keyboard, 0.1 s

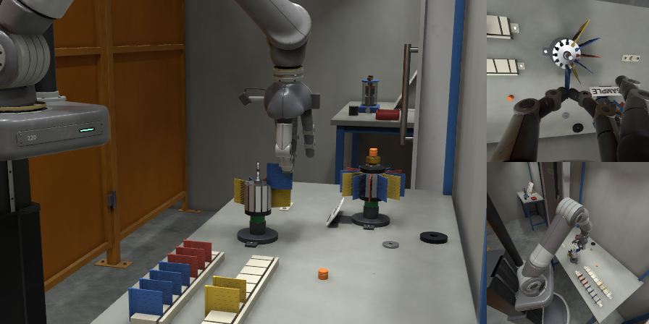R 96 263 1305, 3 99 13, 26 -13 96, 0, tips 0 -11 175, 30 94 176, 0 9 177, -30 96 176. Base. Camera 1296, 0 20 98, 100 0 0

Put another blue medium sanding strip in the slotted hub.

> f10
